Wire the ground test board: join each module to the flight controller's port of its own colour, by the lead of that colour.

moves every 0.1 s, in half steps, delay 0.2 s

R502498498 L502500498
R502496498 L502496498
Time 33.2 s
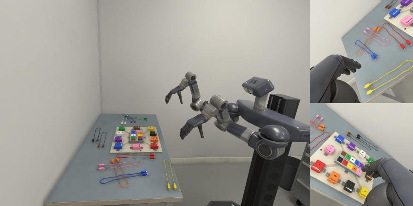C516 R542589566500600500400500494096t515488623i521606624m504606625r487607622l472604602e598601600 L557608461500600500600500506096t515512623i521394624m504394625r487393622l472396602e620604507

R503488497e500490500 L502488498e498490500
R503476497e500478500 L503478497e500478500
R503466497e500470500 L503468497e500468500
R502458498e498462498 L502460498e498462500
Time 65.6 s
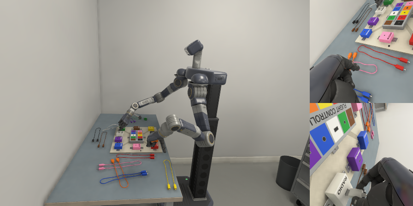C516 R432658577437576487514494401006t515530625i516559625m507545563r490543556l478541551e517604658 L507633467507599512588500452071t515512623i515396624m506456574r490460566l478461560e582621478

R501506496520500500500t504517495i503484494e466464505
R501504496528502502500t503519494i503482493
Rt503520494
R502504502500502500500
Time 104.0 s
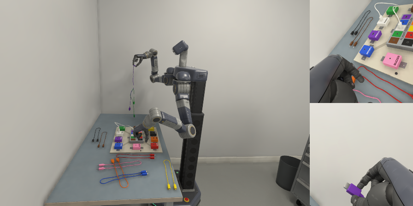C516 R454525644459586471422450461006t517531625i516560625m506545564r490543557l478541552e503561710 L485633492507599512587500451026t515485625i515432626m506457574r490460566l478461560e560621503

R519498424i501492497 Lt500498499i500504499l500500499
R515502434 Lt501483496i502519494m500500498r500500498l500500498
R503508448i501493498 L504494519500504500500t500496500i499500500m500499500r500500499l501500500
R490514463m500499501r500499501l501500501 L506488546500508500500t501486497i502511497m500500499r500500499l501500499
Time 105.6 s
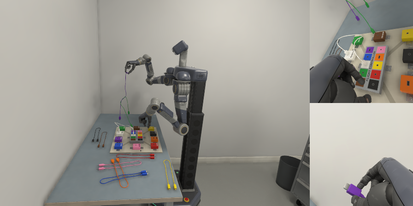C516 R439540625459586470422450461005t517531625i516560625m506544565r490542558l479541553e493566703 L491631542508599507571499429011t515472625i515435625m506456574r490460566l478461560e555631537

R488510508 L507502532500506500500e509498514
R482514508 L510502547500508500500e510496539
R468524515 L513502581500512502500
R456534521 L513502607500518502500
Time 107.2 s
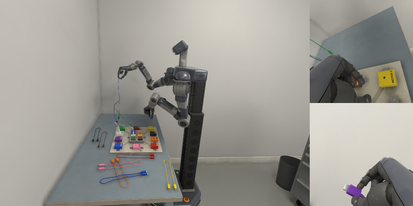C516 R421554633459586470422450461006t516530625i516559626m506544565r490542558l479541553e495580701 L497633594506600503547500412011t515472625i515435625m506456574r490460566l478461560e566625564

hold
R503496497
hold
hold
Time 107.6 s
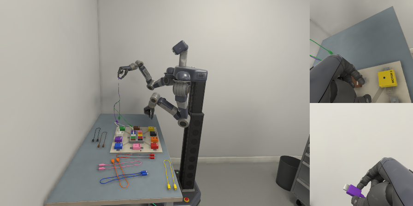C516 R421553634459586470422450462006t516531625i516559626m506544565r490542558l479541553e495580701 L497633594506600503547500412011t515472625i515435625m506456574r490460566l478461560e566625564

hold
hold
hold
hold
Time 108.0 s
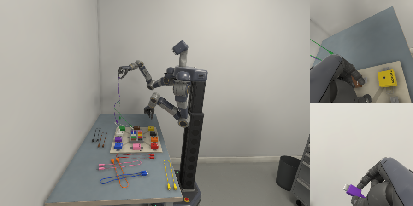C516 R421553633459586470422450461006t516531625i516559626m506544565r490542558l479541553e495579701 L497633594506600503547500412011t515472625i515435625m506456574r490460566l478461560e566625564

hold
hold
hold
hold
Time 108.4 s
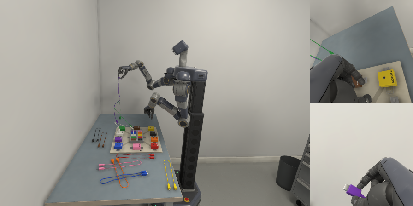C516 R421553633459586470422450462006t516531625i516559626m506544565r490542558l479541553e495579701 L497633594506600503547500412011t515472625i515435625m506456574r490460566l478461560e566625564

hold
hold
hold
hold
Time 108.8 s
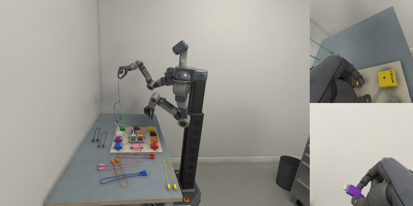C516 R421553633459586470422450462006t516531625i516559626m506544565r490542558l479541553e495579701 L497633594506600503547500412011t515472625i515435625m506456574r490460566l478461560e566625564

L485496511496508499500i500499500e470496526
L464494523492516498500e441488554
L439502536488524499500e425472582
L419510550483532502500e415460588
L410516556481536504500e416446584
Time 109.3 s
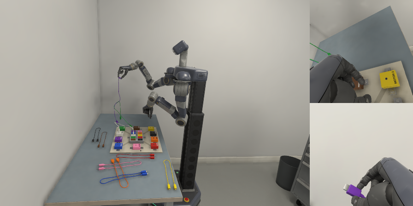C516 R421553633459586470422450461006t516531625i516559626m506544565r490542558l479541553e495579701 L493633596507600500542497409012t515472625i515435625m506456574r490460566l478461560e559624570

L408522553480536506500e425432580
L410526554480536506500e431428569
L416530553482536508500e435428555
L433530544486530509500e450436542
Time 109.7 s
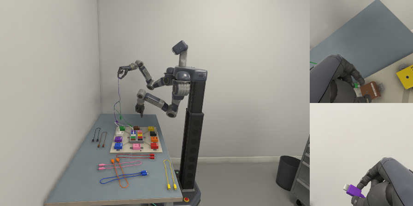C516 R421553634459586470422450462006t516531625i516559626m506544565r490542558l479541553e495579701 L476636606505599486520485403012t515472625i515435625m506456574r490460566l478461560e541612589

L448526531490520506500e465426546
L462524524494516507500e476402554
L484514519497512505500e490428537
L502504511e499472514
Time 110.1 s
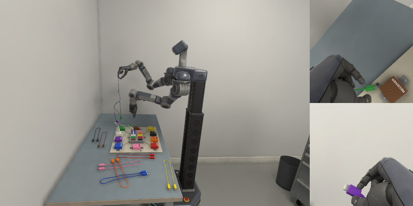C516 R421553633459586470422450462006t516531625i516559626m506544565r490542558l479541553e495579701 L458642616495596473497473404012t515472625i515434625m506456574r490460566l478461560e529596600

hold
hold
hold
hold
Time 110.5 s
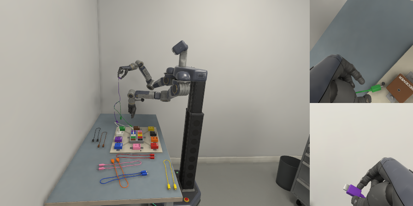C516 R421553633459586470422450462006t516531625i516559626m506544565r490542558l479541553e495579701 L454644620491595471491470405012t515472625i515434625m506456574r490460566l478461560e528587605

L504504499500500502500
R504498499 L504520501497504512500e514528491
L503540503493506521500e529550482
L503552505490508526500e537554480
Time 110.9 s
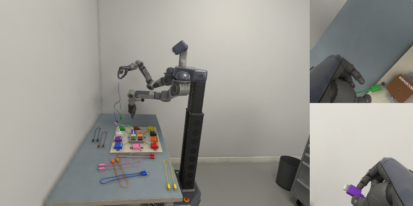C516 R421553633459586470422450461006t516531625i516559626m506544565r490542558l479541553e495579701 L454645620491595471492470405012t515472625i515434625m506456574r490460566l478461560e529587605

L501556506492510529500e540550478
L501554504492510529500
L502550502492508525500
L498540498497506516500
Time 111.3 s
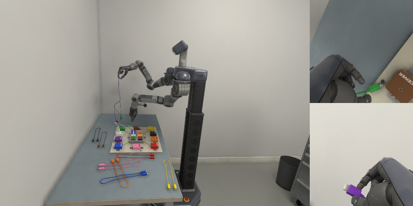C516 R421553633459586470422450462006t516531625i516559626m506544565r490542558l479541553e495579701 L453656621472590466492462408012t515472625i515434625m506456574r490460566l478461560e537598600

L493528492
L492522490500500502500
L494518490
L497510493
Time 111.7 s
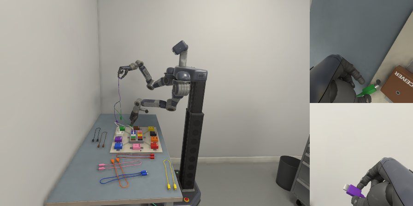C516 R421553633459586470422450461006t516531625i516559626m506544565r490542558l479541553e495579701 L452664621459584464493458409012t515472625i515434625m506456574r490460566l478461560e541604597

hold
hold
hold
Lt500495500i500504500
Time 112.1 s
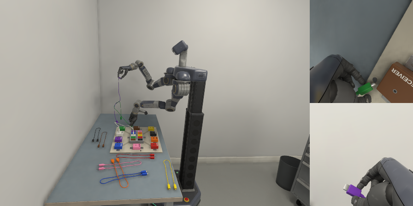C516 R421553633459586470422450462006t516531625i516559626m506544565r490542558l479541553e495579701 L450667620459584464493458410012t515472625i515434625m506456574r490460566l478461560e540605596

Lt500494500
Lt500494500i500504500
Lt500495500i500505500
Lt500495500i500505500
Lt500499500i500503500
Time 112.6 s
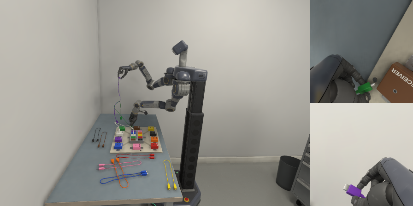C516 R421553633459586470422450462006t516531625i516559626m506544565r490542558l479541553e495579701 L450667620459584464493458410005t515467625i516438625m506456574r490460566l478461560e540605596

Lt501494498i501505498r500500499l501500499
Lt502489496i502510496m500500497r500500497l501500497
R502498498 L502496500t502485494i503514494
R497492505 L502486509503500497500i502514495m500500497r500500497l501500497
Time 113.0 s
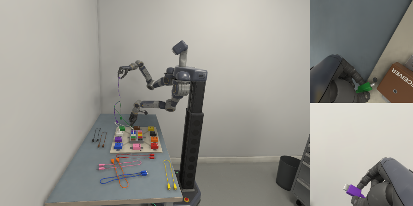C516 R421553633459586470422450462006t516531625i516559626m506544565r490542558l479541553e495579701 L450667620459584464493458410002t515465625i515440626m506456574r490460566l478461560e540605596

R492484510 L504476519506498493500t501486495i502514495m500500497r500500497l501499497
R489482514 L508474528511498488500m500500497
R488482516 L515476532514496483500m500500497r500500497l500500498
R488482516 L523482534516494481500m500500497r500500497l500500498
